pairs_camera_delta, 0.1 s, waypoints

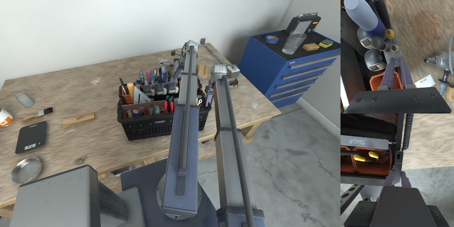R 236 -57 934, 0 63 78, 99 -13 10, 21. L 31 -256 1069, -39 56 73, 5 -78 62, 15. Camera 934, 0 -62 -78

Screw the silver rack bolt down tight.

R: position x=+0 y=-1 z=+0 rotation rx=+0.2 ry=+0.0 rz=+0.6 grip=-3 | L: position x=+0 y=+0 z=-1 rotation rx=-0.1 ry=-10.5 rz=-13.2
